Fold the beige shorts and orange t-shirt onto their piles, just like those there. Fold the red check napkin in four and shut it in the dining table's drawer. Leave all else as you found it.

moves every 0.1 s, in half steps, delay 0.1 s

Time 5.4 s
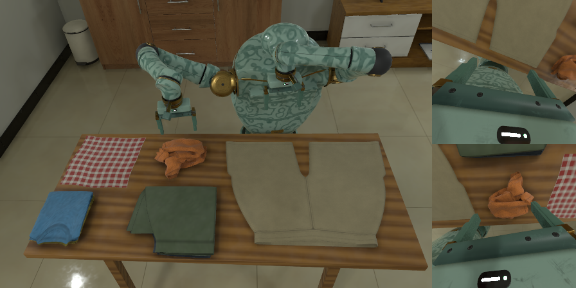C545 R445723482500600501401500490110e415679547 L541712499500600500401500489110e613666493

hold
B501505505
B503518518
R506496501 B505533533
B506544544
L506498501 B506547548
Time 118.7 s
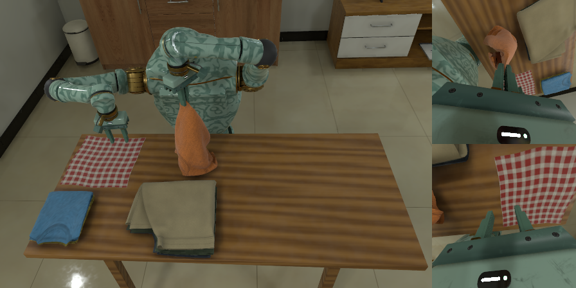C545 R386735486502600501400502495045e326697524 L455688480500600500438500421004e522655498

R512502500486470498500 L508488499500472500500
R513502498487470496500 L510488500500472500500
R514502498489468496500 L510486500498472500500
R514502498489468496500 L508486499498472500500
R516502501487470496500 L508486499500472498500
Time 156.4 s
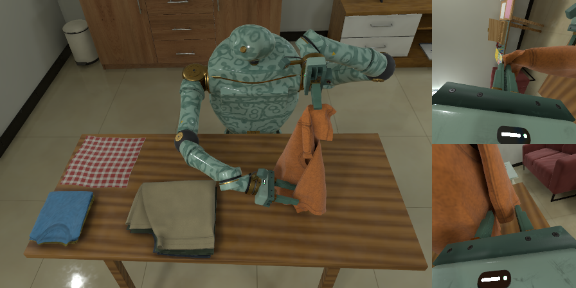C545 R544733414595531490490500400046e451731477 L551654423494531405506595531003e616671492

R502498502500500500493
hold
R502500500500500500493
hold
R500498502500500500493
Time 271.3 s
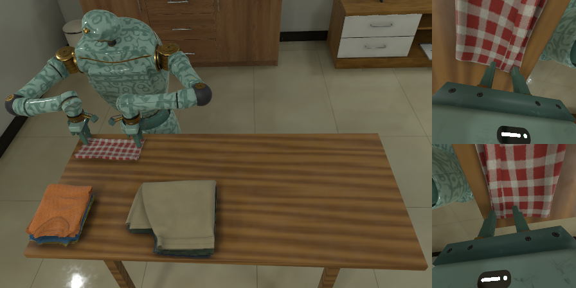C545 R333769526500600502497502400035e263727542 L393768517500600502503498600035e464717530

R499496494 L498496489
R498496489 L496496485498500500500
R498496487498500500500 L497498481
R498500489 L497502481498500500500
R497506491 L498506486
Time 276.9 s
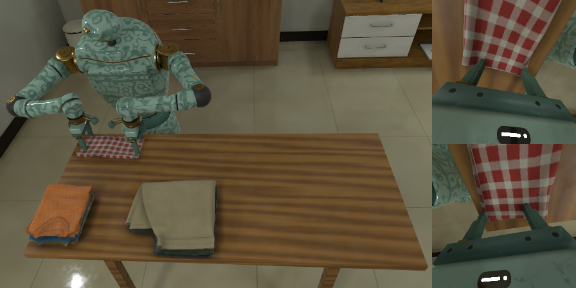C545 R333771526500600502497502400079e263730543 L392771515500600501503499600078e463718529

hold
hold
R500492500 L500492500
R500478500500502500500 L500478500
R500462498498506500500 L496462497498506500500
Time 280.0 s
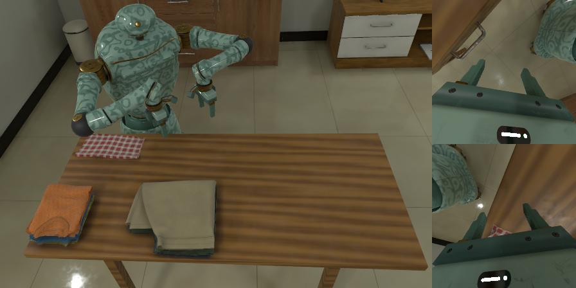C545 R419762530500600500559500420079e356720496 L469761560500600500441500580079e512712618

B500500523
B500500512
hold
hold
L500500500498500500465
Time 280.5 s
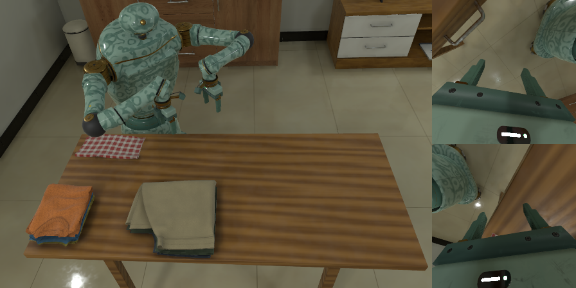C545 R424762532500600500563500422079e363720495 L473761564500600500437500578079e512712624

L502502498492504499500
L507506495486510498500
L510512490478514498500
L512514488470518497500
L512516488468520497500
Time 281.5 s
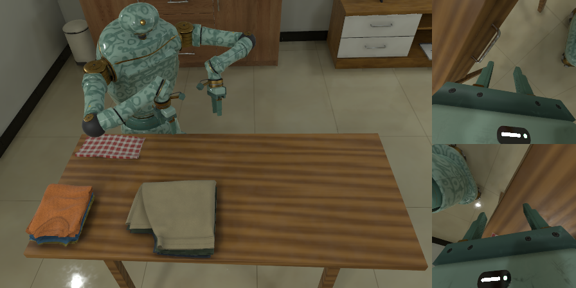C545 R423762532500600500563500422079e362720495 L478768559500591458461539583044e516723642

L508520487468516495500
L508518489467516492500
L510518490467514492500
L510520488465510490500
L510524488465508490500
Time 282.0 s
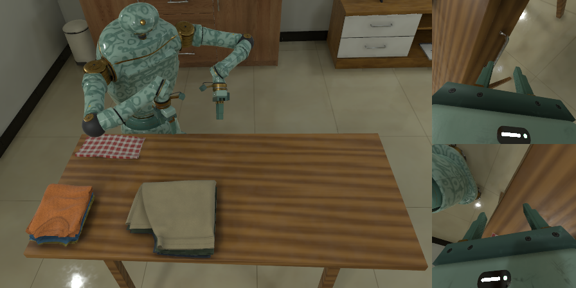C545 R423762532500600500563500422079e362720495 L481774555497574433476565573044e515732656

L508522489467508490500e487530540
L506520491469508491500e484532534
L501518492473508491500e469564537
L505518493475506492500e448594542
L510522491471506491500e438596544
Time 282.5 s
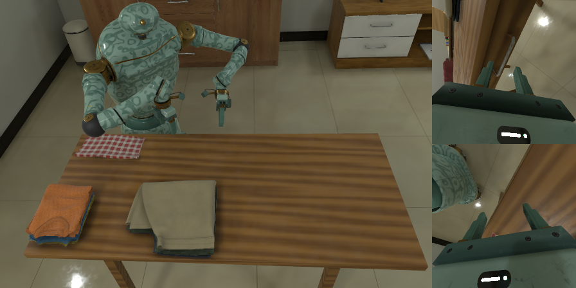C545 R423762532500600500563500422079e362720495 L483781552497551414490585551044e507749668

L510524491467508490500e441578539
L507524493469506491500e451556528
L505522495473504491500e460542518
L503516496479504492500e472530509
L503510496487504496500e481520505
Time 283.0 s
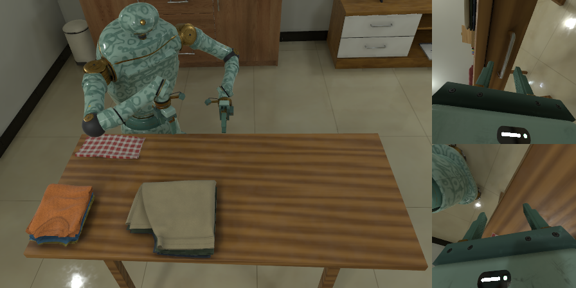C545 R423762532500600500563500422079e362720495 L485787550495530405500595530044e496762674

L502504498492502499500e489510502
Le496504501
hold
hold
L502504490500500500492
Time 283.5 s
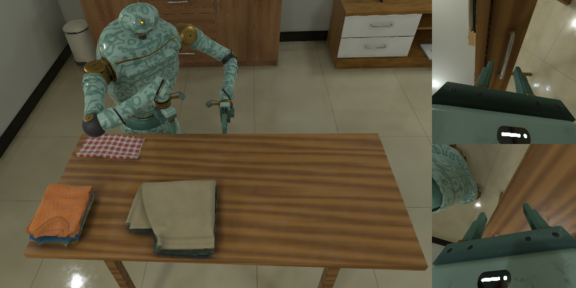C545 R423762532500600500563500422079e363720495 L485788550493525403501597525044e494765675

L503510480
L505516468
L505518460e493522460
L503516456e487526457
L501514456e487522457
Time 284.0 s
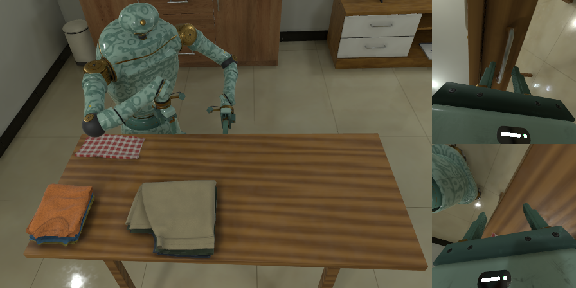C545 R423762532500600500563500422079e363720495 L486792542493525403501597525036e493768668

L499510459500498498500
L498508465
L498504475
L499502484e493508483
L499502492e493508491
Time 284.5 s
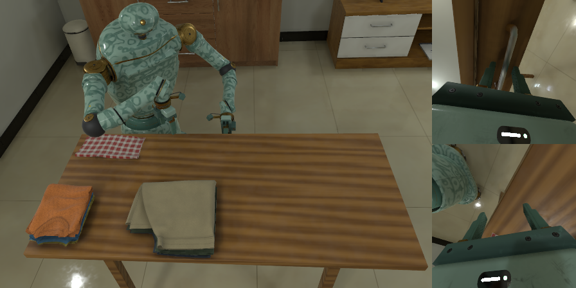C545 R423762532500600500563500422079e363720495 L486794532494525403502597525036e491772658

L500500498e496504497
hold
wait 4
L500498502
hold
hold
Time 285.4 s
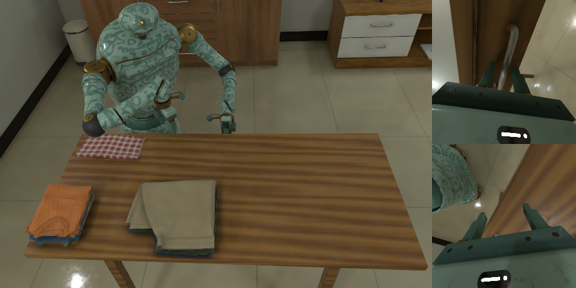C545 R423762532500600500563500422079e362720495 L486794532494526403502597525036e490773657

hold
L500498500500500500464
hold
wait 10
L499498506
L500498512
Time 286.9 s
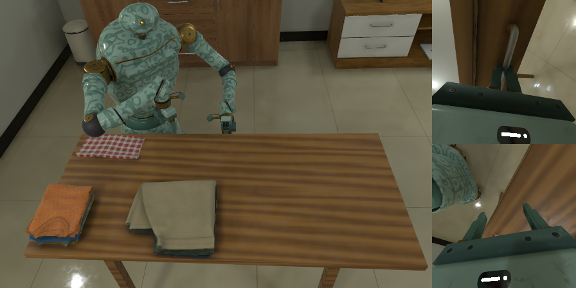C545 R423762532500600500563500422079e362720495 L486794532494526404502597526012e490773657

L501498520e495502517
L502498527e494500525
L501498533e499496530
L502498537e502492535
L503498543
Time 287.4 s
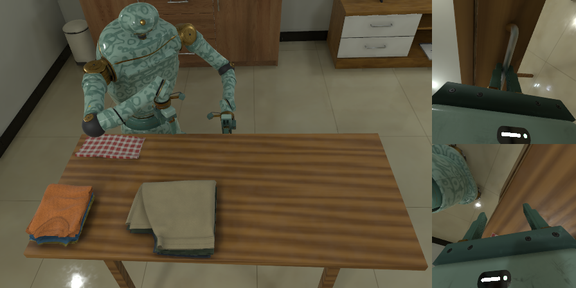C545 R423762532500600500563500422079e362720495 L487794536494526404502597526012e489773662

L502498547
L502498549
L502498549
L502498549
L502498549
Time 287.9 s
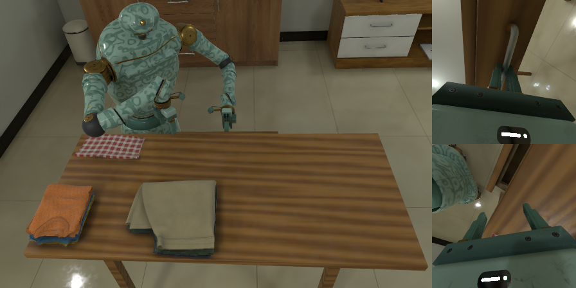C545 R424762532500600500563500422079e362720495 L488794549494525403502597525012e490768675

L502498547
L502498547
L502498549
L502498549
L502498547
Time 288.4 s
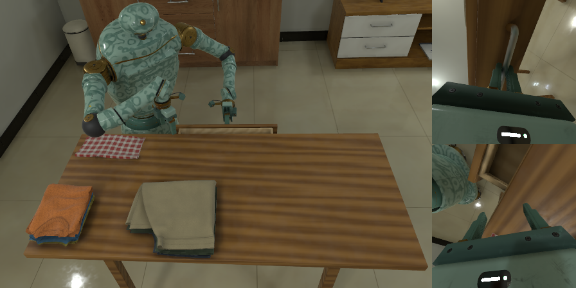C545 R424762532500600500563500422079e362720495 L488794562494525403502597525012e490761686

L502498545
L501498543
L501498539
L501498531
L500498526
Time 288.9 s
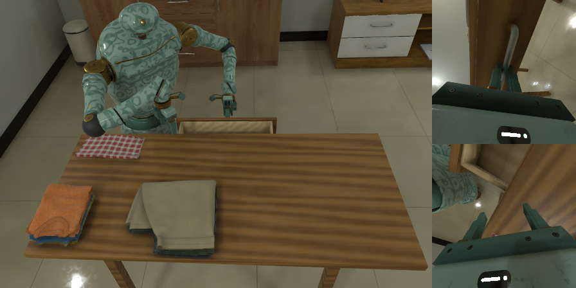C545 R424762532500600500563500422079e362720495 L489794572494525403502597525012e491755693

L501498520
L499498516
hold
L499498506
hold
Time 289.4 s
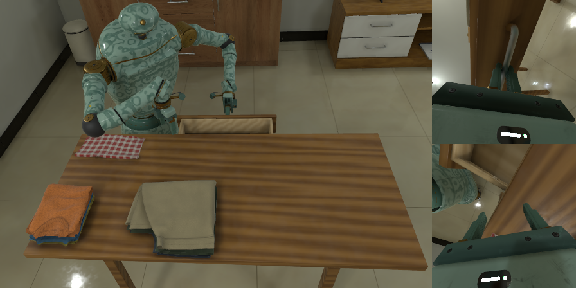C545 R424762532500600500563500422079e362720495 L489794576494525403502597525012e491752696

hold
L500498512
L500498522
L500498526
L500498524
L499498516
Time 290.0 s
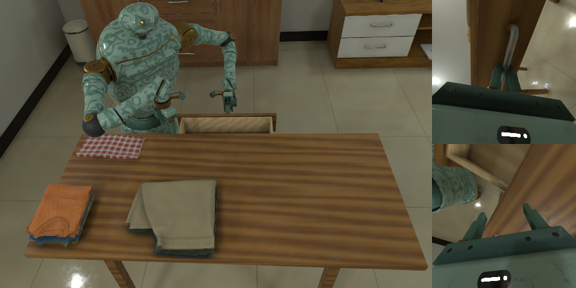C545 R424762532500600500563500422079e362720495 L490794580494525403502597525012e492748698

hold
hold
L500498514
L500498522e500482512
L500498526e500480514
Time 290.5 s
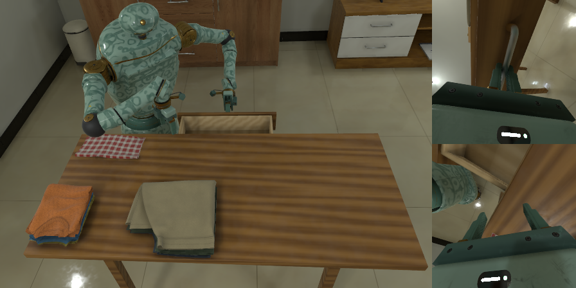C545 R424762532500600500563500422079e362720495 L490794582494525403502597525012e492746699

L500498524e502478513
L499498516e503484507
Le502494502
hold
hold
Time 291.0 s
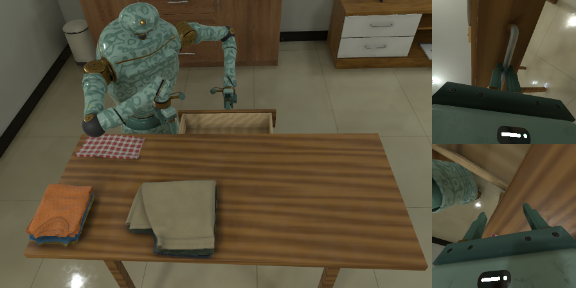C545 R424762532500600500563500422079e362720495 L490794586494525403502597525012e492743701

L500498512
L500498522
L502498527
L500498524
L499498516
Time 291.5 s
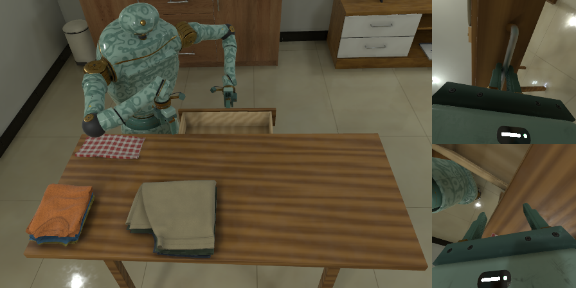C545 R423762532500600500563500422079e362720495 L490794590494525403502597525012e492739703

hold
hold
L500498514
L500498522
L502498527
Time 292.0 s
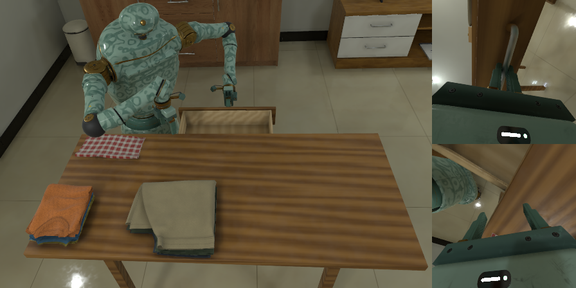C545 R424762532500600500563500422079e363720495 L490794592494525403502597525012e493737704

L500498524
L499498516
hold
hold
L500498512502500502500e502488502
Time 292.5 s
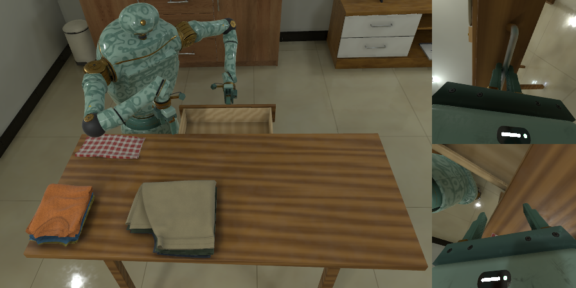C545 R424762532500600500563500422079e363720495 L491794596494525403502597525012e494733704

L500498522e504478503
L502498527
L500498524
L500498514
L499498506
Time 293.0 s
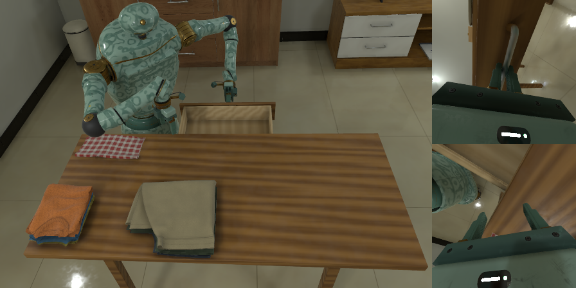C545 R424762532500600500563500422079e362720495 L491794601494526403502597525012e495728704

hold
hold
L499498504500500500522
hold
L500498502
hold
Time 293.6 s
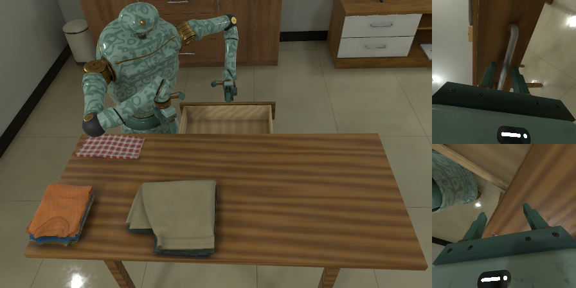C545 R423762532500600500563500422079e363720495 L491794602494526404502597526034e495727704

L500500500
L499498504
hold
hold
hold
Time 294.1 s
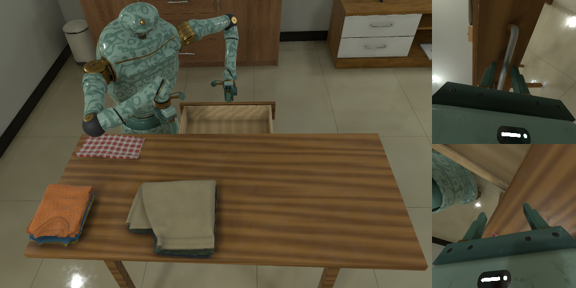C545 R423762532500600500563500422079e362720495 L491794602494526404502597526034e496727704

hold
Le510492490
Le515488486
hold
Le508490491
hold
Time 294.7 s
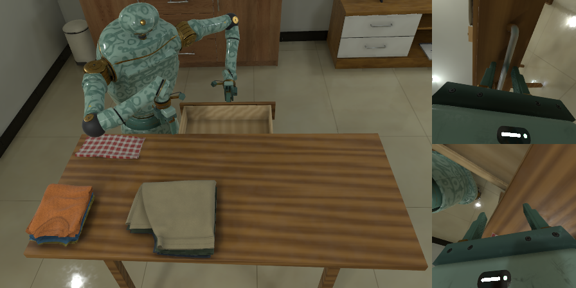C545 R423762532500600500563500422079e363720495 L491794602494526404502597526034e497725702

Le505492493
hold
hold
Le503496496
hold
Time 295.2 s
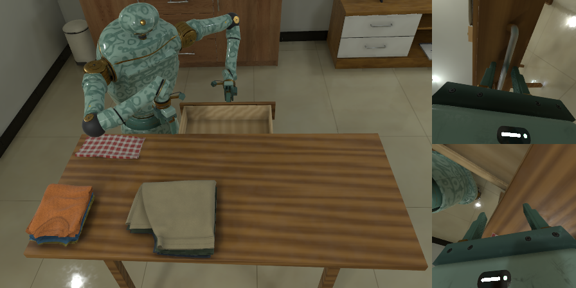C545 R423762532500600500563500422079e363720495 L491794602494526404502597526034e499724701

hold
Le500496498
Le503496496
hold
Le500498498
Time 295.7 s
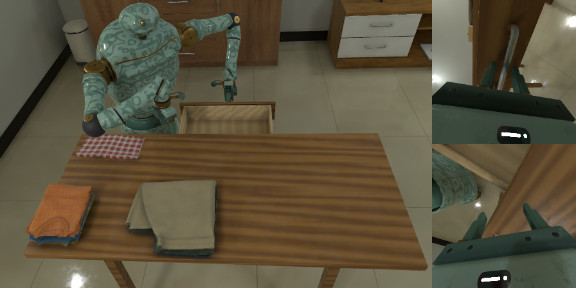C545 R423762532500600500563500422079e363721495 L491794602494526404502597526034e500724700

Le503496496
Le507494493
hold
hold
hold
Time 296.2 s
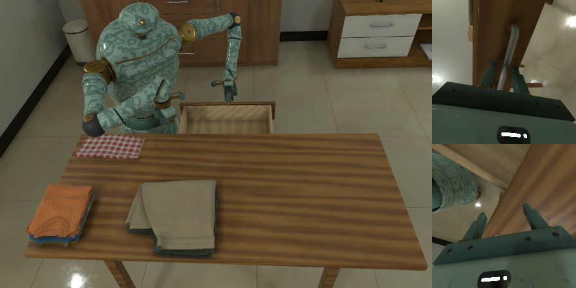C545 R424762532500600500563500422079e362721495 L491794602494526403502597526034e501723699

Le507496495
R500498500500500500460 L500500502
R500498500500500500460 L503494519
R500500502500500500460 L505490543
R499498504500506500487 L509462542504502501500
